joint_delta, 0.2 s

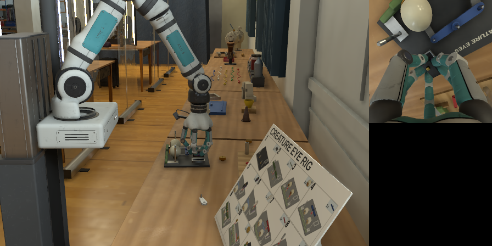R joints -16 24 124 1 33 15, 463 119 51, -2 0 -100, 100 2 -2, 26, tips 0 -21 146, 15 -5 144, 15 15 146, -15 14 146, -16 -6 144. Torso joints 656. Base. Camera 401 -1312 551, 1 96 -26, 100 -1 0

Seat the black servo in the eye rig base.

R511503498531502463485t500515492i486494493m480495491r521494491l511495495
